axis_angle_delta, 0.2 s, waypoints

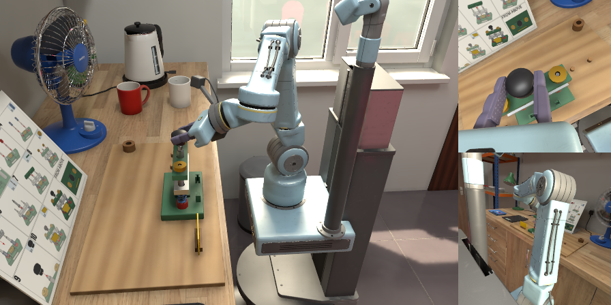R 389 294 195, 83 -29 -48, -33 -94 0, 36. Base. Camera 357 1110 664, -8 -84 -54, -100 8 1

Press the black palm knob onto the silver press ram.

position: 0.0 0.0 -0.3; gripper: 0.0
base: 0.0 0.0 0.0
